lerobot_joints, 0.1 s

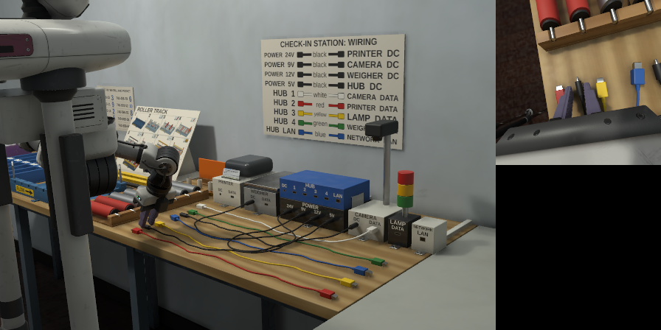R joints -87 101 106 127 -66 -91 -132, 582 278 24, 0 50 -86, 100 -2 0, 21. Torso joints 595. Base. Camera -360 -1030 523, 71 67 -21, 68 -73 -4
{"j1.pos": -86.8, "j2.pos": 101.0, "j3.pos": 105.5, "j4.pos": 127.1, "j5.pos": -66.4, "j6.pos": -90.9, "j7.pos": -131.7, "grip.pos": 19, "t1.pos": 594.8, "forward.pos": 0.0, "left.pos": 0.0, "turn_left.pos": 0.0}

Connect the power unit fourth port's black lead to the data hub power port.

{"j1.pos": -86.6, "j2.pos": 100.4, "j3.pos": 106.2, "j4.pos": 127.0, "j5.pos": -65.6, "j6.pos": -90.7, "j7.pos": -132.0, "grip.pos": 19, "t1.pos": 594.8, "forward.pos": -0.1, "left.pos": 0.0, "turn_left.pos": 0.0}
